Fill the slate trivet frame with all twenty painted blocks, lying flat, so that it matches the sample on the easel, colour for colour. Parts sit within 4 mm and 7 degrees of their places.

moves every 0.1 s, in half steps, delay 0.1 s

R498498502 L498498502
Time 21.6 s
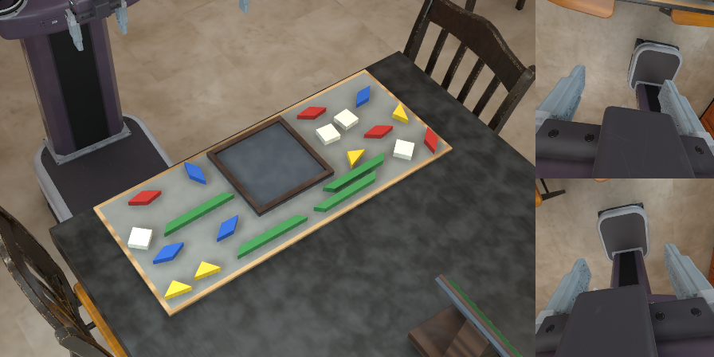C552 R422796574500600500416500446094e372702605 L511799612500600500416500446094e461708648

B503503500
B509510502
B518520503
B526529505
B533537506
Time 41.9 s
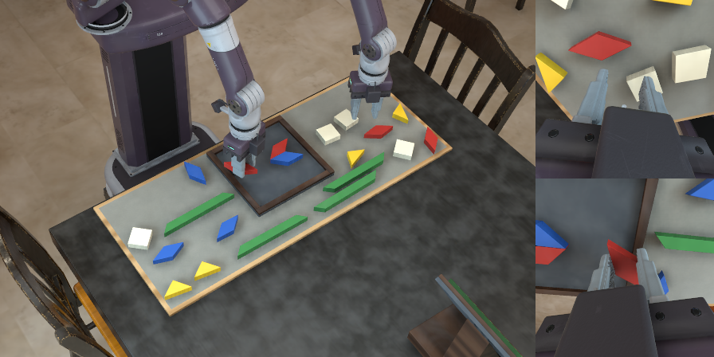C552 R505860539500600500438500422030e471744562 L578862586499600499401499486041e545748613

R598504524500536498500 L593504538502486496500
R575506518500528496500 L570506528500488498500
R551508512500520496500 L546506520500492498500
R528510506 L525508512
R510512503500504498500 L510510505500498498500
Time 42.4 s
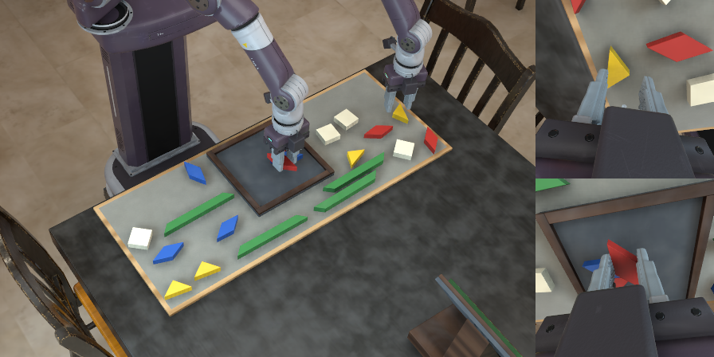C552 R525862544500600500420500439030e482754568 L597864594499600500403499476041e556756620

L502506500
hold
R498498500
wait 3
L496496500
L494496499
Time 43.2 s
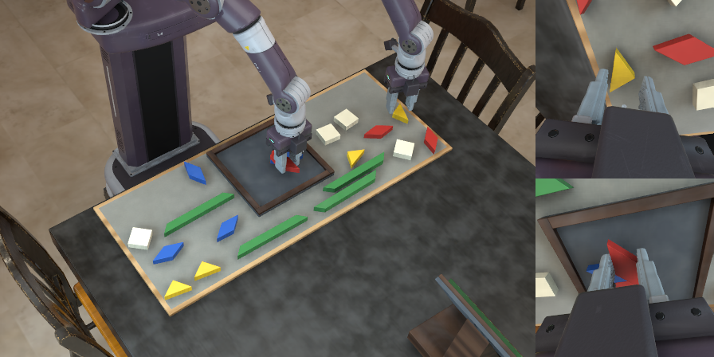C552 R526863544501600500419501441030e483756568 L599866594500600500403500476041e557758621

R496498500
hold
hold
hold
R500502502 L500504500
R502508504 L500508500
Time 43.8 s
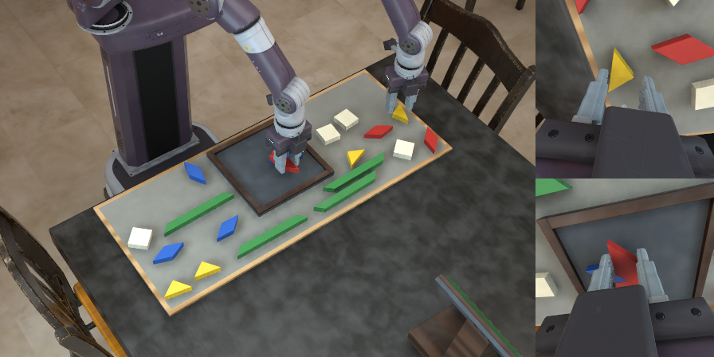C552 R526863544501600500419501441030e483756568 L598865594500600500403500476041e557758621

R502514502 L500512502
R500518502 L500510500
R498516502 L498510500
R498514504 L498508500
R498508504 L498504502
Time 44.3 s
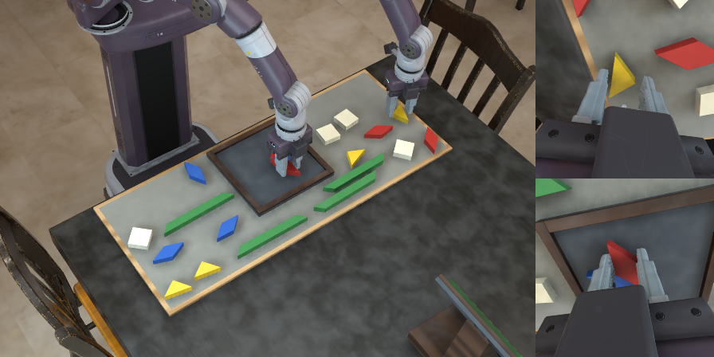C552 R527867544501600500419501441030e484760568 L599868594500600500403500476041e558761620

R498502504 L498502502
R498500502
R498500502500500500510 L498500500500500498482
R498500502500500500504
hold
